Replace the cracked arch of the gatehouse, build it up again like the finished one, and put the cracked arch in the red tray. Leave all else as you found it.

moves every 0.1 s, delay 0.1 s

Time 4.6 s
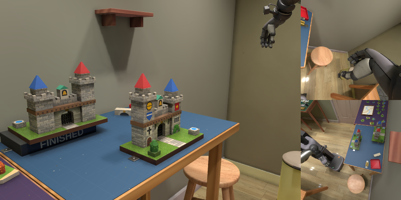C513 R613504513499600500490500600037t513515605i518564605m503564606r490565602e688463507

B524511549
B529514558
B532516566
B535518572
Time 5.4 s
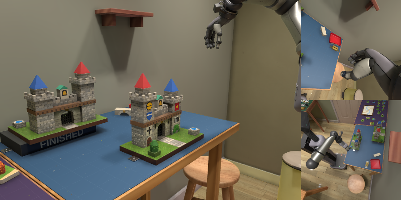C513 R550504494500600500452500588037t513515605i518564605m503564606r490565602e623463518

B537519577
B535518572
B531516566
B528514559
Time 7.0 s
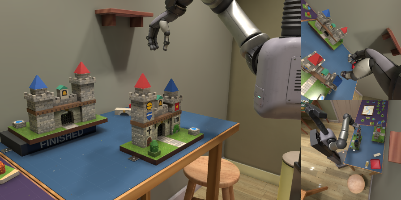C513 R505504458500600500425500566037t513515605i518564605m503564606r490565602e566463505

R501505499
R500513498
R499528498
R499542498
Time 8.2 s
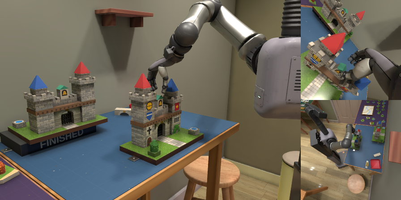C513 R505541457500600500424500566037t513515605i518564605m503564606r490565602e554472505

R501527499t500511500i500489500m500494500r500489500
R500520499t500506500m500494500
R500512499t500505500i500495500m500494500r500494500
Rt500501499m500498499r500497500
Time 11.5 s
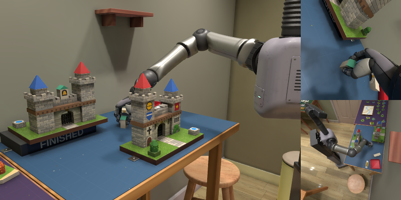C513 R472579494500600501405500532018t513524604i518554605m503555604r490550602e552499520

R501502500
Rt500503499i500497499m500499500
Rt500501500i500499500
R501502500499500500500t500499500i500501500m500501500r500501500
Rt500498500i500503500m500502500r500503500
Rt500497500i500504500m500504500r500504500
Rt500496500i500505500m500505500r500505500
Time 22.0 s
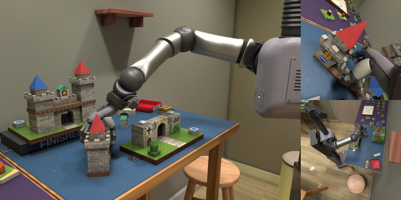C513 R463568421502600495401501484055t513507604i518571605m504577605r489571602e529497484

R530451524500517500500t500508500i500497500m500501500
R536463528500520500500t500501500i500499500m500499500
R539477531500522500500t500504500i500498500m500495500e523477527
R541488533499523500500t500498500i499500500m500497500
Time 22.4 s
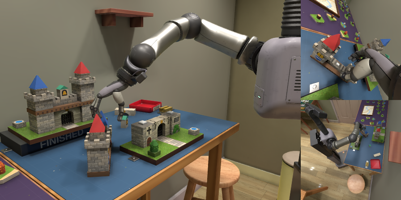C513 R472551429500600494400501502047t513511604i518569605m504574605r489570602e537483492

R541496533499523500500i499500500m500496500
R541501533500523500500i500501500
R541504533500523500500i501500500m500498500
R541506533500524500500
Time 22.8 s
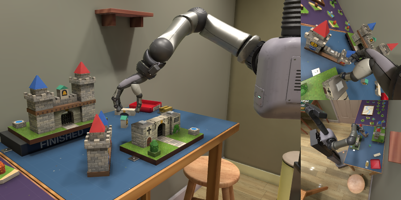C513 R484550438499600493403500524046t513510604i517569605m504569605r489570602e542480499

R541508533500524500500
R540510532500523500500
R535513528500520500500
R529516523500516500500
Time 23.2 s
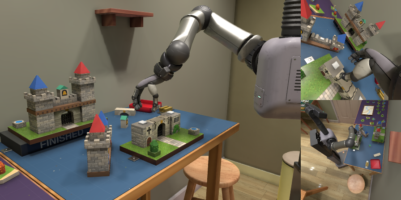C513 R498552450497600493414500551046t513510604i518569605m504569605r489570602e549478505

R519522514500511500500
R510527507t500504500i500496500m500496500r500496500
R504527502t500505500i500490500m500495500r500490500
R501522499t500505500i500495500m500495500r500495500
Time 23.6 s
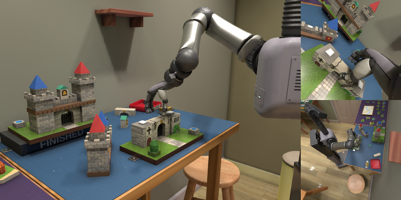C513 R504559455495600493421500561043t513511604i518567605m504567605r489568602e547481506

R500514499t500504500i500495500m500495500r500495500
Rt500504500i500497500m500495500r500497500
Rt500504500m500496500
R501500499t500501500i500499500
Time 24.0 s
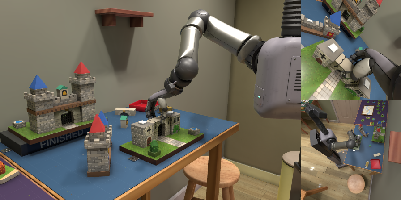C513 R504564455496600494421500561033t513516604i518561606m504562605r489561602e546482505

Rt500503499i499497499r500495500
Rt500508499i499494499m500498499
Rr500497499
R501499499t500509499m500498499
R501496499
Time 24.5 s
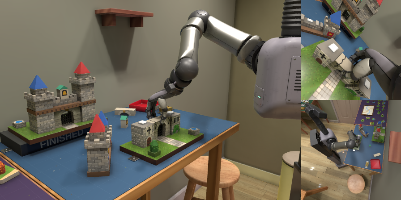C513 R504564455496600494421500561030t513517604i517559605m504559605r489558602e546482505

R500491499
R500479499r501499500e509494505
R500466502e516489509
R499456512e527488519
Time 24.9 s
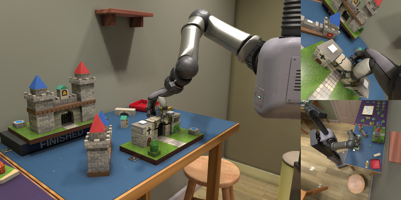C513 R504561455496600494421500561030t513517605i517559606m504559605r489558602e548480507

R497453526500499500500
R495461544500498500500
R494472558500497500500
R493486568500497500500
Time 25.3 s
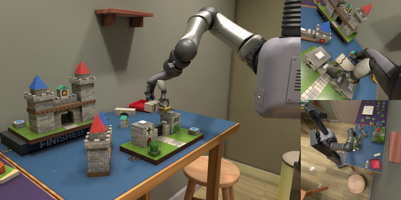C513 R503547464496600493420501560030t513517605i517560606m504559605r490559602e561479518

R492496571500497500500
R492503572501497500500
R492506572501497500500
R492507572501497500500
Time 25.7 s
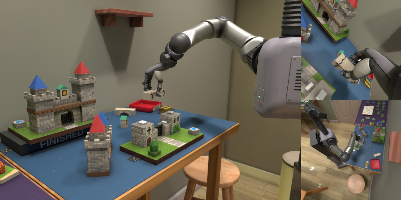C513 R500545484496600493418501558030t513517605i517560606m504560605r490559602e573487528

R492508573501497500500
R492509573500497500500
R492509573500497500500
R492508573500497500500
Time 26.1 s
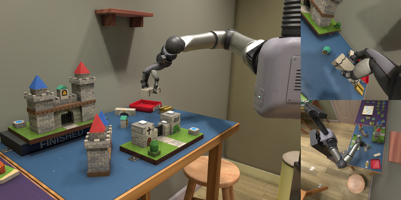C513 R497548511496600493416501554030t513517605i517560606m504560605r490559602e588503535

R492509573501497500500
R492510573501497500500
R492512572501497500500
R492516571501497500500
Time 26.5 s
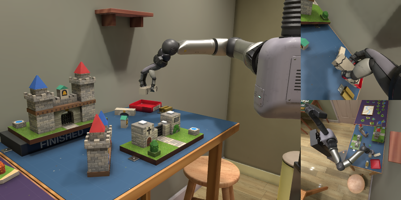C513 R495551534497600492414501551030t513517605i517560606m504560605r490559602e591508536

R492522568
R493531560501498501500
R494538549501498501500
R496537533
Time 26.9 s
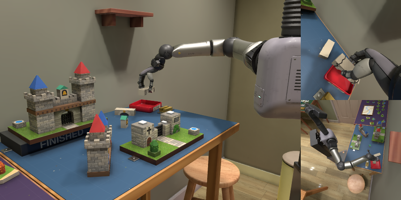C513 R492559555497600492413501549030t513517605i517560606m504560605r490559602e587506536

R498530518
R500519507
hold
hold
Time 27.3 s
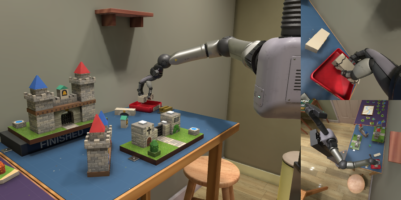C513 R492569562497600493412501548030t513517605i517560606m504560605r490559602e584506535

hold
hold
R500504498
R500510497499499500500
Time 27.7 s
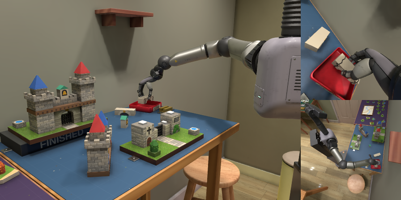C513 R492570562497600493412500548030t513517605i517560606m504560605r490559602e584506535

R500516497
R501520497
R501518498
R500513498
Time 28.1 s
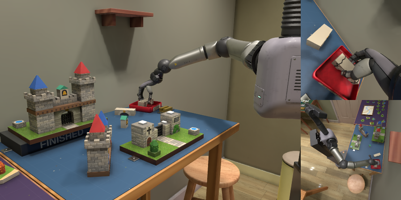C513 R492576561497600492412501547030t513517605i517560606m504560605r490559602e582507535

R500507499
hold
hold
hold
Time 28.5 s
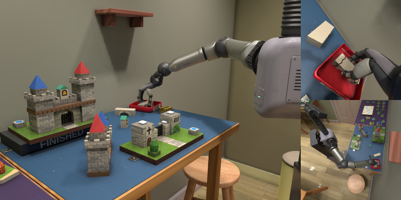C513 R492578561497600492412501547030t513517605i517560606m504560605r490559602e581507535

hold
Rt500504499i500497499m500499500r500499500
R500499498501500499500t500501500i500499500m500499500r500499500
Rt500498500i500502500m500502500r500502500
Rt500497500i500503500m500503500r500503500
Rt500496500i500504500m500505500r500505500
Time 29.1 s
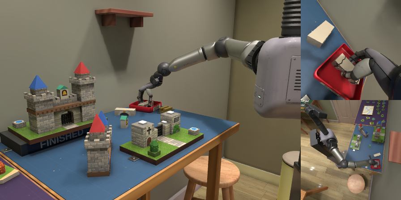C513 R492578561497600492412501547034t513515605i517561606m504561605r490560603e581507535

R501499499t500496500i500506500m500505500r500507500
Rt500498500
Rm500502500
R501498499
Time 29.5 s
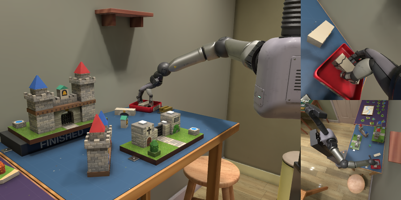C513 R492577561498600493412501547042t513512605i517567606m503566605r490567602e581507535

R500493499
R500487498t500498500i500502500m500503500r500503500
R497482496500504500500
R494480493500509501500e501497500
R490484489500515500500
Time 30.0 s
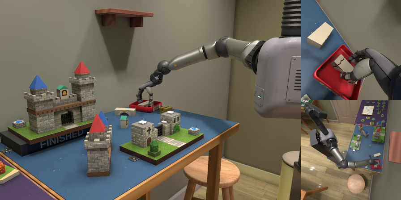C513 R491574561497600492413501549046t513510605i517569606m503568605r490569602e582506535

R487488486500519500500
R485493484501521500500
R484496483501523501500
R484498483501523501500
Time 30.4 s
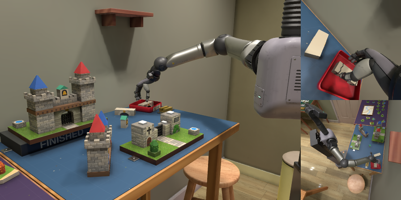C513 R487571557496600493424501565046t513510605i517569605m503569605r490570602e577502533

R484498483501524501500
R483499483500523500500
R483500482500523500500
R483500482500523500500
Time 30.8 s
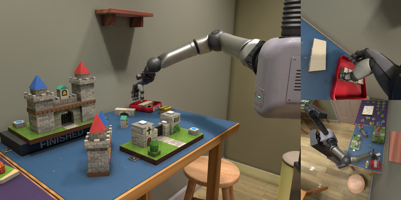C513 R483570553494600495441501581046t513510605i517569605m503569605r490570602e570499530

R484500483500524500500
R484500483501524500500
R484500483501523500500
R484500483501523500500
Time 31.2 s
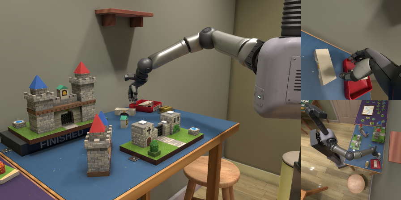C513 R476571547493600497467501594046t513510605i517569605m503569605r490570602e556497523

R484500483500523500500
R484500483500523500500
R485501482500523501500
R487501484501520500500
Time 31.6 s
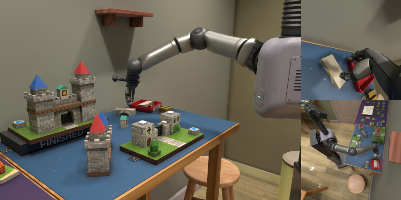C513 R471571542493600499491501600046t513510605i517569605m503569605r490570602e546499515

R489501486501516500500
R493500491500510500500
hold
hold
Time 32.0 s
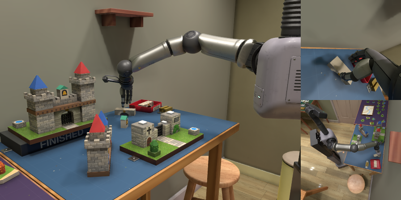C513 R468572538493600500508500600046t513510605i517569605m503569605r490570602e540502509

hold
hold
R501502498
R501507499501500500500
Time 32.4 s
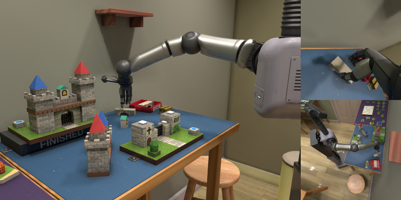C513 R467572538493600500509500600046t513510605i517569605m503569605r490570602e540502509

R501512499
R501515499t500505500i500496500m500496500r500496500
R501515499t500506500i500490500m500490500r500490500
R501513499i500495500m500495500r500495500
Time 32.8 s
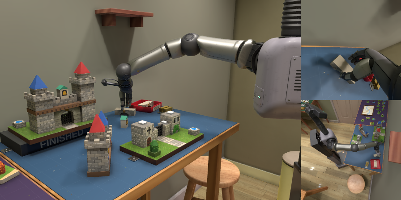C513 R467576538493600501509500600039t513513605i517565606m503565605r490566603e539504509

R501508499t500504500i500494500m500495500r500494500
Rt500504500m500497500
Rt500504500
Rt500502500m500500499r500495500
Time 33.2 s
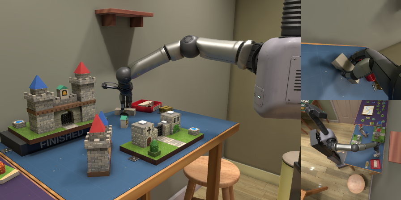C513 R468579538493600501509500600031t513516605i517561606m503560605r490560603e539505508

Rt500507499i500495499m500499500
Rm500499499
Rt500510498i500493499m500497500r500498499
R501494497r500497499
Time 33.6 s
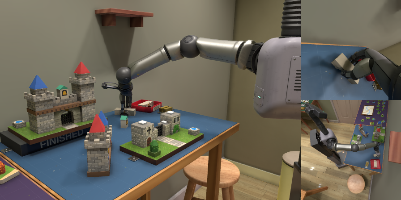C513 R468579538493600501509500600030t513517605i517560606m503560605r490558603e539505508

R503489494500499500500r500498499
R508481482500495500500t500509498
R515475469500490500500
R521471455500485500500
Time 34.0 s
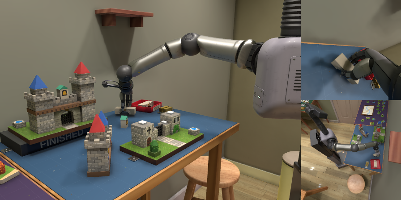C513 R468575535493600501506500600030t513517605i518559606m503559605r489558602e540503509

R525470447500481500500
R526471442500479500500
R527472439500479500500
R528474438500479500500e522477508
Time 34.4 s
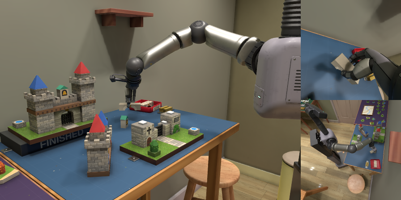C513 R477566517492600499484499599030t513517604i518559606m503559605r489558602e549489514

R528474438500479500500
R528474438499478500500
R528474438500478499500
R528474437500478499500
